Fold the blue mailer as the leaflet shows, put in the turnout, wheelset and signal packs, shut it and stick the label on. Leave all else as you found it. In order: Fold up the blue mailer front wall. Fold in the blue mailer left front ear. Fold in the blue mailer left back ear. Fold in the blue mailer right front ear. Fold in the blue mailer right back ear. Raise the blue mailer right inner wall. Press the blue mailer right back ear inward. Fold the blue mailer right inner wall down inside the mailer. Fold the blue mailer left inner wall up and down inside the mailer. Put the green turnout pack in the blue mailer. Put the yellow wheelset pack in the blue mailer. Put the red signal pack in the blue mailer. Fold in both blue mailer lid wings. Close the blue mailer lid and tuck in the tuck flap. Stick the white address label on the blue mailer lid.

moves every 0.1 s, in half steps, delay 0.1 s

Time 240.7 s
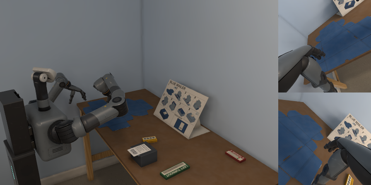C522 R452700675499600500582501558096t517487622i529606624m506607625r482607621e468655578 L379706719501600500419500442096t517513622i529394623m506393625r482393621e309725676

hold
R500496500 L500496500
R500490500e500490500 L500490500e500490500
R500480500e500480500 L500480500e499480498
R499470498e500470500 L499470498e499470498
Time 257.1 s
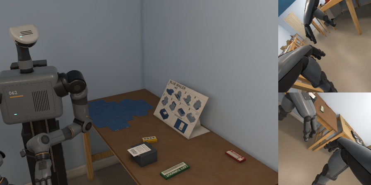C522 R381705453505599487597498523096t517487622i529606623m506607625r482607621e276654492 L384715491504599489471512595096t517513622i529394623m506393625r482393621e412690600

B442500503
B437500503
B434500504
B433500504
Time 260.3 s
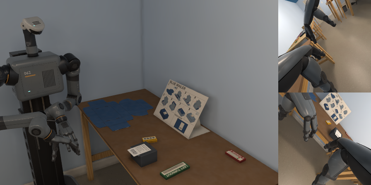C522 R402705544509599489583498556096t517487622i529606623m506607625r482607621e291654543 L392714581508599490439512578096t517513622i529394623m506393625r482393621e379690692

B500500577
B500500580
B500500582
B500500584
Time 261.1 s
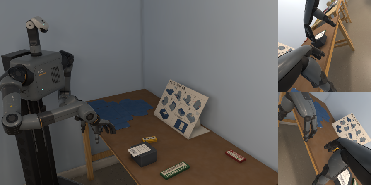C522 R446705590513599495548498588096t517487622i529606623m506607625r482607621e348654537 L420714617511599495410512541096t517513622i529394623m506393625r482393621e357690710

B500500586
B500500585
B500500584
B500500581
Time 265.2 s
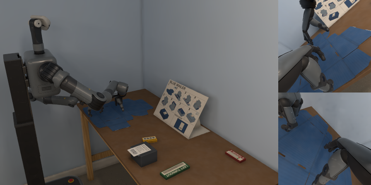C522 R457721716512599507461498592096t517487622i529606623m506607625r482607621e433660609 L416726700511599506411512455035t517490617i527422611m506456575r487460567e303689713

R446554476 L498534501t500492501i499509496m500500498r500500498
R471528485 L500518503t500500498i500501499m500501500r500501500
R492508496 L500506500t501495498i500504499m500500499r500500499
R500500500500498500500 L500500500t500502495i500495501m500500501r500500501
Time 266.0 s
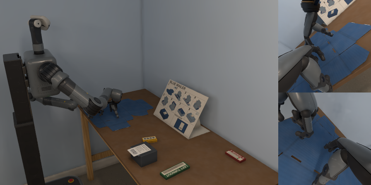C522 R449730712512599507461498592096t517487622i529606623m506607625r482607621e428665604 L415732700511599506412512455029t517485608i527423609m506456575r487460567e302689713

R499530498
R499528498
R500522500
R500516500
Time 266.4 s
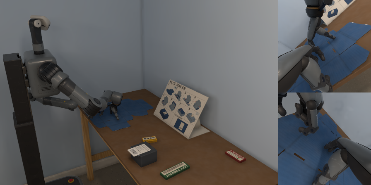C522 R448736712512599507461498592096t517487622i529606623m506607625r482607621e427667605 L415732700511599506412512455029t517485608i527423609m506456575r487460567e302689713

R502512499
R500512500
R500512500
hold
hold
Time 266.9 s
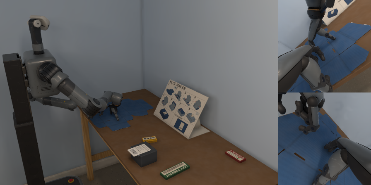C522 R448736712512599509461497592096t517487622i529606623m506607624r482607621e427667605 L415732700511599506412512455029t517485608i527423609m506456575r487460567e302689713

R508510497
R515510493m500501501
R528510491
R539510485
R539510482m500498501
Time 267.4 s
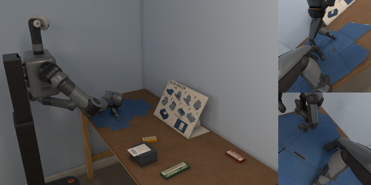C522 R451736712512599509460497592096t517488622i529607623m506609624r482607621e428666606 L415732700511599506412512455029t517485608i527423609m506456575r487460567e302689713

R535510483m500496501
R523510487i500498501m500495501
R512510493m500494501
Rm500494501
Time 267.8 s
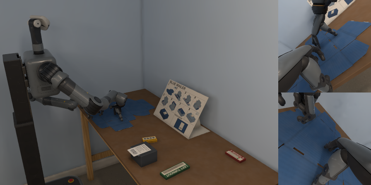C522 R456736710512599508460497592096t517488622i529607623m506610624r482607621e429665606 L415732700511599506412512455029t517485608i527423609m506456575r487460567e302689713

Rm500494501
Rt499499500i500498501m500493501 L501502502
R504514495497498500500 L497508502500498500500
R501520494i500498501 L492516503
R497526490497498500500i500498501m500494502 L491518504500498500500
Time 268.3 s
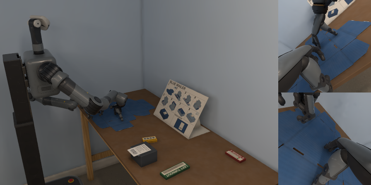C522 R457736710512599509460497592096t518487622i529606623m506608624r482607621e429665606 L414733700511599506412512454029t517485608i527423609m506456575r487460567e302689713

R495530486t498500500 L491518504500496500500
R496532485m500494502 L495512504
hold
Rt500501500
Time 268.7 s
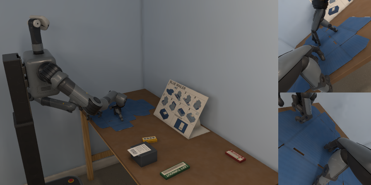C522 R456736710513599510460495592096t516486621i529605624m506607624r482607621e428665605 L412736701511599506413513452029t517485608i527423609m506456575r487460567e300688713

hold
Rt501502500
Rt502502501
Rt502503501i500499500 L506502501
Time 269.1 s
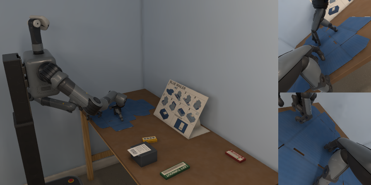C522 R456736710513599510460496592096t515485621i529605624m506608624r482607621e428666605 L412736701511599506413513452029t517485608i527423609m506456575r487460567e300688713

Ri500499500 L507502502
Rt502504501i500501500
Ri500501500
Rt503505502
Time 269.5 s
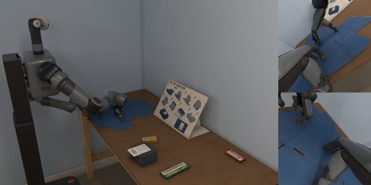C522 R456736710513599510460496592096t516486621i529605624m506608624r482607621e428665605 L412736701511599506413513452029t517485608i527423609m506456575r487460567e300688713

Rt503506502m500493501
hold
R497534487t504507502
R497536487m500492502
Rt504508502
Rt504509502
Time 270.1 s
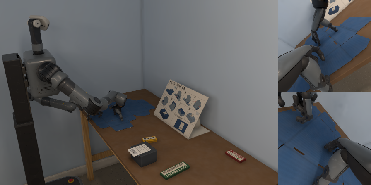C522 R456736709513599510460496592096t516486621i529607623m506608624r482607621e429665606 L412736701511599506413513452029t517485608i527423609m506456575r487460567e300688713

hold
Rt504508502m500491502
R497538490t504506501m500490502
Rt504504501i500497501
R496540491495498504500m500489503 L504512502
L505524504
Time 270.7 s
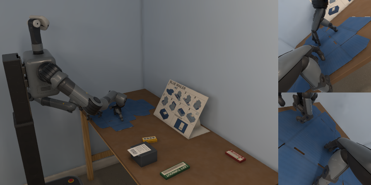C522 R456736709514599510460497591096t517486621i529607623m506609624r482607621e429665606 L412736701511599506413513452029t517485608i527423609m506456575r487460567e300688713

Ri500497501m500489503 L505520504
Rt504506501
hold
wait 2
R497540487t504507502 L506504501t500499500
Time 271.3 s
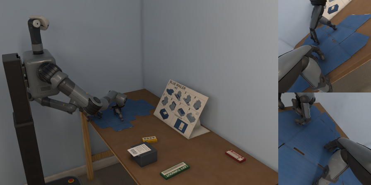C522 R456736710513599510459496591096t517486621i529606623m506608624r482607621e429665606 L412739701511599506413512452029t517485608i527423609m506456575r487460567e300688713

Rm500489502
Rm500488502 L504504502
hold
Rt504507502
Ri500497501 Lt500501500
Rt504506502
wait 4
Rm500488503 Lt499501501
Rt503506501i500496501
hold
Ri499495501
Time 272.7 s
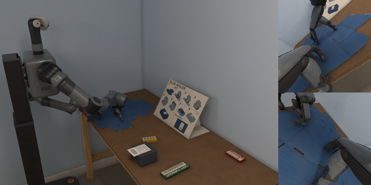C522 R456736710513599510459496591096t517486621i529606623m506607625r482607621e429665606 L412739701511599506413513452028t517484608i527423609m506456575r487460567e300688713

Ri499494501
Rt503506502i499493502
Ri499491503
Rt503507502i499489503
Rt503507502m500488502
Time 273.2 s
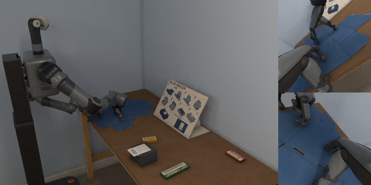C522 R456736710513599511459496591096t517485621i529604624m506607625r482607621e429665606 L412739701511599506413512452028t517484608i527423609m506456575r487460567e300688713

Ri499489503
Ri499488503 Lt500502500
Ri499487503 L507504502
L508504504
Rm500489501 L512502506
L516504508
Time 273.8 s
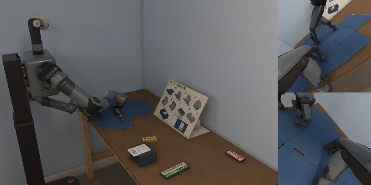C522 R456736710513599511459495591096t517485621i529603624m506606625r482607621e429665606 L413739701511599506413512452030t517486608i527423609m506456575r487460567e301688713

Rm500490501 L516504508
Lt500499500
Rm500492501
Rm500493501 L507504502
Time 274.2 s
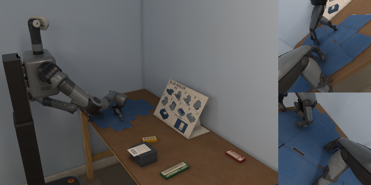C522 R456736710513599511459495591096t517485621i529603624m506605625r482607621e429665606 L414739702511599506413512452030t517486608i527423609m506456575r487460567e302689714

hold
Rm500494501 Lt500498499
L509504506t500497499
L511502504
Rt504506501m500495501 L512500506500500500500
L512494506e504502509
R497542487m500496501 L512488506t500496499
Rt504507502 L515484506
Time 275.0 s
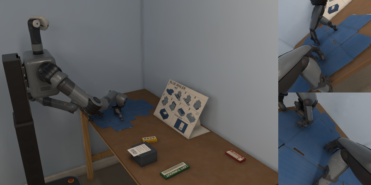C522 R456736710513599510459496591096t516485621i529604624m506605625r482607621e429665606 L414738702510599506413512452030t517486609i527423609m506456575r487460567e302689714

Rt504506502 L516480508t500495498
Rm500496501 L520474510
Rm500497501 L524472512t500494497
Rt505507502 L531470514t499494496
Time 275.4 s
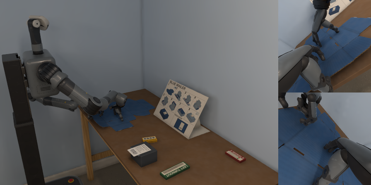C522 R456736710513599511460495591096t516485621i529604624m506605625r482607621e429665606 L415734703510599506413512452031t517487609i527423609m506456575r487460567e303689714

Rm500498501 L535468516t500493496
Rt505506501 L539468518e532506526
R495544486m500499501 L544474522t502492496e540506540
L547480525t502493496e540506530
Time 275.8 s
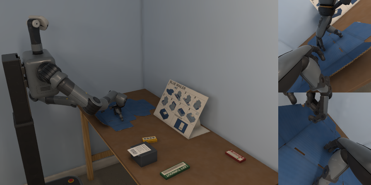C522 R456736709513599510460496591096t516487621i529604624m506606625r482607621e429665606 L419727705510599506413512452030t515486608i527423609m506456575r487460567e307690716

L549488525
R496546488 L549496525t503496498
Rm500499501 L547502522t503499499
R496546488t506505501 L538508524500502500500t503502500
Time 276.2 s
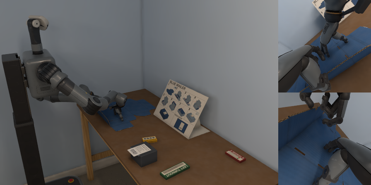C522 R456736709513599510460496591096t516487621i529604624m506606625r482607621e429665606 L426721709511599506413512453022t516478605i527423609m506456575r487460567e314691720

Rm500500501 L523520533500506503500t503503501
R496544488m500501500 L507528545498512504500t502504502e486496518
R496544491 L494534565499516506500t499505502
L490536579499516506500t495507502
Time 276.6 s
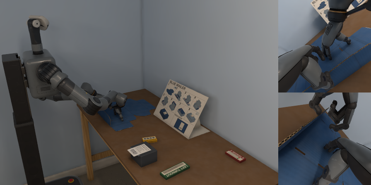C522 R457736709513599510460496591096t516487621i529604624m506606625r482607621e429665606 L430721714510599503410511459022t523478605i527423609m506456575r487460567e317691722

L495534579500516503500t495508502
L504516568502512499500t496504501
R494542489m500501500 L510514556502506499500t496502500
Rt506504502 L513514540t496500499
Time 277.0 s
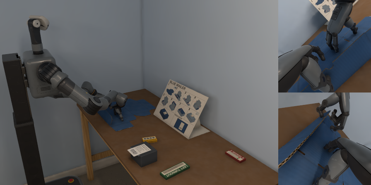C522 R457736709513599510459496591096t517487621i529603624m506606625r482607621e429665606 L427727728508600503406509468031t519487608i527423609m506456575r487460567e312689732

L512510526t496499499
Lt497498499
R496542488t506505501 L506504505500502500500t498498499
Lt498497499
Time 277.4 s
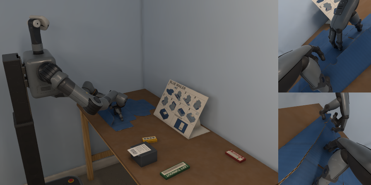C522 R456736710512599511459495591096t517486621i529602625m506607625r482607621e429665606 L428728732508600503406509468031t516487608i527423609m506456575r487460567e313688734

Lt499497499
hold
hold
Lt500498499
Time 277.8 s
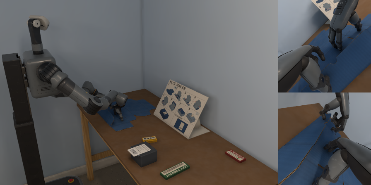C522 R457736709512599510459496591096t517487621i529603624m506607625r482607621e429665606 L428728732508600503406509468029t516485608i527423609m506456575r487460567e312688734

hold
Lt501498499e501508474
L507502502e501514449
Le501514439
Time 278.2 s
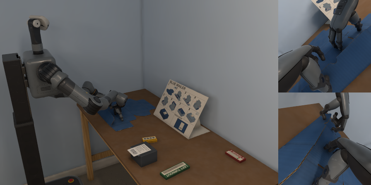C522 R457736709512599510459496591096t517487621i529603624m506607625r482607621e429665606 L428728732508600503406509468028t516484607i527423609m506456575r487460567e312688732

L507504502e502510450
hold
hold
Lt501500500
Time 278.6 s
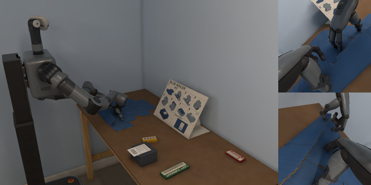C522 R457736709512599510459496591096t517487621i529603624m506607625r482607621e429665606 L428728732508600503406509468028t517484607i527423609m506456575r487460567e313690723

L496502501
L462496499
L428494502
L415508514
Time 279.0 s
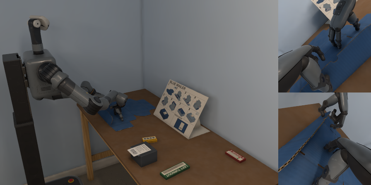C522 R457736709512599510459496591096t517487621i529603624m506607625r482607621e429665606 L422727732508600503406509468028t518484607i527423609m506456575r487460567e309690722

R494540489 L417524533500500503500
Rm500500499 L430528553495500514500
L445524570493500523500t500501501
L454518581493500520500
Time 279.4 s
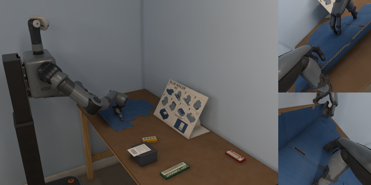C522 R457736709512599510459496591096t517487621i529603624m506607624r482607621e429665606 L405731740503600501405503468028t518484607i527423609m506456575r487460567e293685723

L460512576496500511500t500501500
Rm500500501 L478506547
L495502516
hold
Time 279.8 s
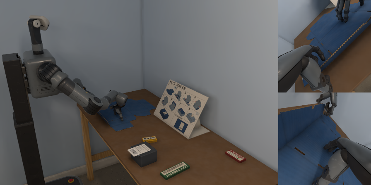C522 R457736709512599510459496591096t517487621i529603624m506607624r482607621e429665606 L397733752496600498405496468029t518484608i527423609m506456575r487460567e289681732

hold
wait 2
L502504503
Rm500500499 L502506503
hold
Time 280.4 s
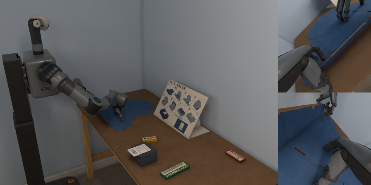C522 R457736709512599510459496591096t517487621i529603624m506607625r482607621e429665606 L397733752496600498405495468029t518484608i527423609m506456575r487460567e288680732

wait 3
Rm500500501
hold
L512498509
L530490523498502501500
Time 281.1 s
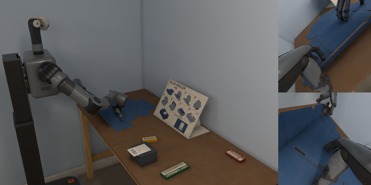C522 R457736709512599510459496591096t517487621i529603624m506607625r482607621e429665606 L397733752496600498405495468029t518484608i527423609m506456575r487460567e288680732

L547482532500506503500
R494540489t505504502 L557480529501512502500
L561482514500516500500
L560484497500520500500t499500500
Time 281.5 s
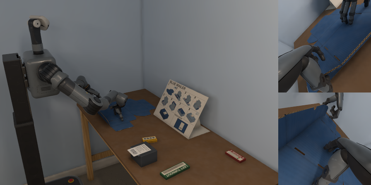C522 R456736710512599510459496591096t517486621i529602624m506607625r482607621e429665606 L406729757495600499404495474029t518485608i527423609m506456575r487460567e296682739

Rt505506501 L558484481500520500500
Rt505505501 L554488469500518500500
L548494461498512501500t500499500
Rt505506502 L544504459
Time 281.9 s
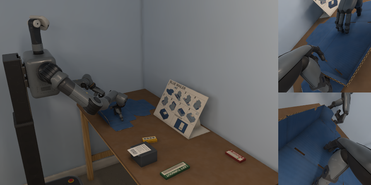C522 R456736710512599510459496591096t517486621i529602624m506607625r482607621e429665606 L417726752495600500401495488029t517485608i527423609m506456575r487460567e306682745

L542518463500494500500
L541534471500482500500
L532544476500474500500
Rt505505501 L517544472500474500500t501500500
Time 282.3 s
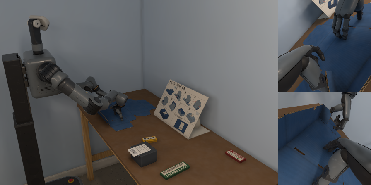C522 R456736710512599510459495591096t517486621i529602624m506607625r482607621e429665606 L426730745495600499402494481028t516484608i527423609m506456575r487460567e315686741

L504538472500480500500
L501522484500488500500
L503510498t501500500
Rt505505502
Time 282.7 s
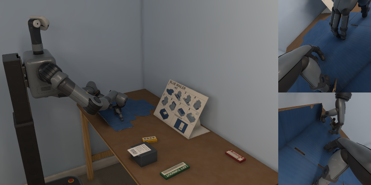C522 R456736709512599510459496591096t517487621i529603624m506607625r482607621e429665606 L426736740495600498405495469028t517484608i527423609m506456575r487460567e317689733

hold
hold
Rt505505501
L503502500e501506474
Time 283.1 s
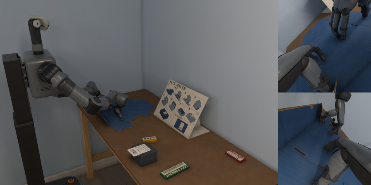C522 R456736710512599510459495591096t517487621i529602624m506607625r482607621e429665606 L427736740495600498405495469028t517484608i527423609m506456575r487460567e317689733

Lt501500499e502512450
L503504500e505512441
Le506508452
hold
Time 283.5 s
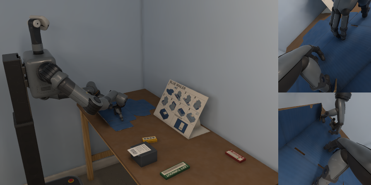C522 R456736709512599510459496591096t517487621i529603624m506607625r482607621e429665606 L426736740495600498405495469028t518484607i527423609m506456575r487460567e318691725

Lt500501500
hold
hold
L504502505
